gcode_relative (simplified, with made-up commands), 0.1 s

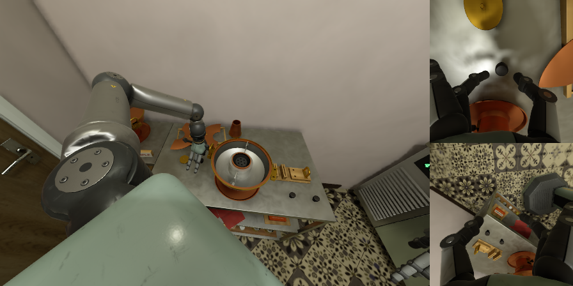R 507 -336 216, 0 0 -100, -99 16 0, 66, tips 0 -42 145, 23 103 129, 0 41 147, -23 102 130. L 412 441 51, 0 0 -100, 96 29 0, 43, tips 0 31 145, 23 -103 129, 0 -30 147, -23 -99 132. Base. Head 43 49. Camera 112 54 730, 48 45 -75, 68 -73 0

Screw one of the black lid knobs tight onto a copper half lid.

T1 G91 G1 X0.0 Y0.0 Z0.0 A0.0 B0.0 C0.0 S66.9
T2 G91 G1 X0.1 Y0.6 Z-5.8 A0.0 B0.0 C0.0 S44.0
